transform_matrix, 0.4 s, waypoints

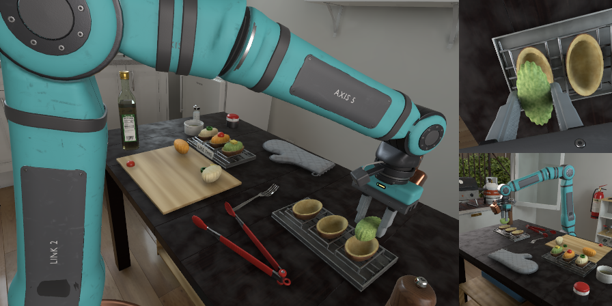R 658 -148 104, -1 0 -100, -10 100 0, 38. Camera 140 -382 474, 47 77 -44, 87 -49 8
matrix: -0.995 -0.095 -0.007 0.658 -0.095 0.995 0.004 -0.148 0.007 0.005 -1.000 0.104; gripper: 0.038

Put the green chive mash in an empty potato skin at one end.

matrix: -0.995 -0.095 -0.007 0.659 -0.095 0.995 0.004 -0.147 0.007 0.005 -1.000 0.083; gripper: 0.036
